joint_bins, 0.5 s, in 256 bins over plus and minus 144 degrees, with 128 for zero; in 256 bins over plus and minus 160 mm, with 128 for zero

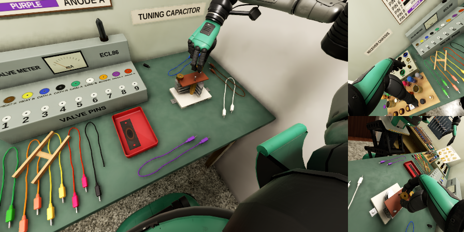R joints 116 61 -115 73 137 -94 -108, 482 -350 942, 0 1 -100, -45 89 1, 18, tips 14 30 124, 23 63 125, 6 64 125, -10 43 56, -22 42 51. L joints 85 127 -52 140 105 -65 20, 320 378 1071, 0 0 -100, -100 0 0, 96, tips 15 12 123, 21 -106 124, 4 -106 125, -13 -107 122, -28 -104 102. Torso joints 221. Base. Head -28 47. Camera 134 -37 1261, 49 -32 -81, -46 -89 7

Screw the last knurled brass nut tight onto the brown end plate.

124 115 127 112 120 114 96 10 128 128 128 128 128 128 128 128 128 128 128 128 128 128 128 128 128 128 128 128 128 128 255 128 128 128 128 128 128 128 128 128 128 128 128 128 128 128 128 128 128 128 128 128
